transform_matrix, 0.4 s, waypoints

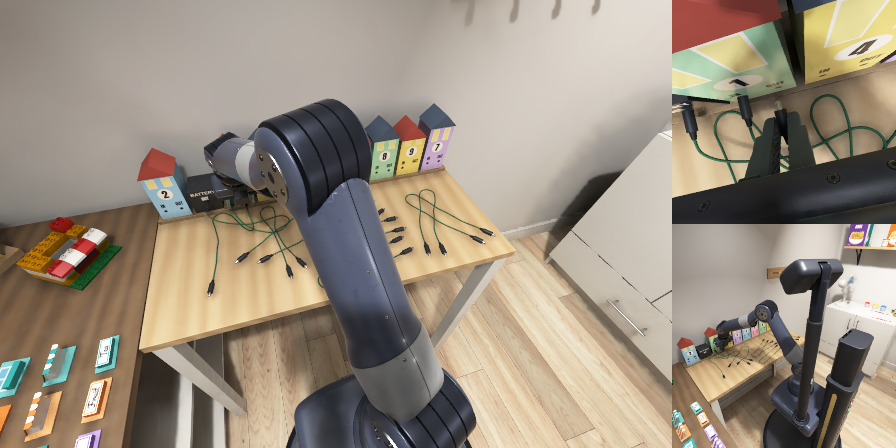R 633 200 64, 42 2 -91, 2 -100 -1, 10. Base. Head -16 48. Camera 17 132 600, 64 -19 -74, -28 -96 0
matrix: 0.907 0.023 0.420 0.633 0.016 -1.000 0.018 0.200 0.420 -0.010 -0.907 0.064; gripper: 0.010
base: 0.000 0.000 0.000
head: -0.286 0.833

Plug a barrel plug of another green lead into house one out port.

matrix: 0.904 -0.002 0.427 0.639 -0.005 -1.000 0.005 0.200 0.427 -0.007 -0.904 0.049; gripper: 0.000
